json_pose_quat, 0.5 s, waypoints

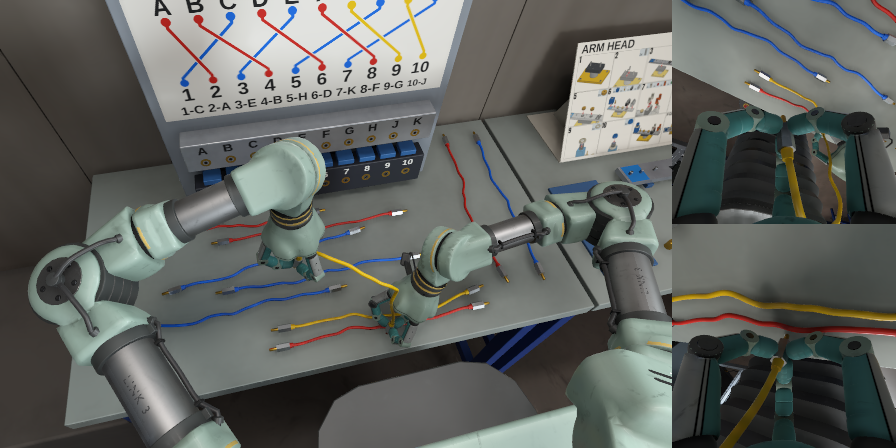R 347 -36 874, -12 34 -93, -65 -73 -18, 10, tips 0 -15 131, 10 5 131, -11 6 132. L 428 132 1060, 0 0 -100, 86 -51 0, 9, tips 0 13 132, 11 -4 132, -11 -6 133. Base. Camera 74 168 1698, 55 -16 -82, -23 -97 3
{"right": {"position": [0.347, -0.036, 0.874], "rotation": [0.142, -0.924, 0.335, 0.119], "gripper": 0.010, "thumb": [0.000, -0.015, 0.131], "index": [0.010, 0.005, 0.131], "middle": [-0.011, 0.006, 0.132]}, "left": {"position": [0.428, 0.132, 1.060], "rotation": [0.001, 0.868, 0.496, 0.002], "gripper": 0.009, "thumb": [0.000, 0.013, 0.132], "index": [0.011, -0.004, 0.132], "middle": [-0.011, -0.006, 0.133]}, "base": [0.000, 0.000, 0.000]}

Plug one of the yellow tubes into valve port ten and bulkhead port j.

{"right": {"position": [0.351, -0.039, 0.899], "rotation": [0.148, -0.922, 0.342, 0.110], "gripper": 0.000, "thumb": [0.000, -0.003, 0.124], "index": [-0.005, -0.003, 0.118], "middle": [0.005, -0.004, 0.118]}, "left": {"position": [0.433, 0.119, 1.061], "rotation": [0.015, 0.872, 0.489, 0.019], "gripper": 0.000, "thumb": [0.000, 0.007, 0.128], "index": [0.003, 0.000, 0.127], "middle": [-0.002, -0.001, 0.127]}}
